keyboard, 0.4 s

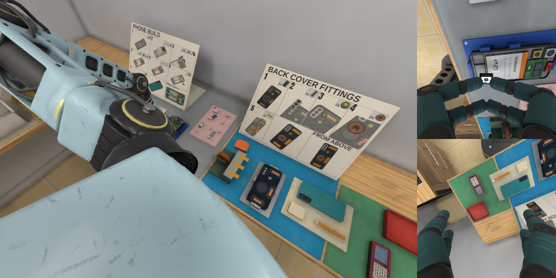R 505 293 49, 0 100 0, -53 0 85, 112, tips 19 -66 131, 19 66 131, -19 66 131, -19 -66 131. L -201 560 425, 18 97 -14, 65 -1 76, 8, tips 19 12 109, 19 -12 109, -19 -6 108, -19 6 108. Base. Head 58 55. Camera 624, 0 82 57, 100 0 0

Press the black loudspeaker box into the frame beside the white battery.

L> a8 f22 s1 q4 x8 thumb 0 1 1
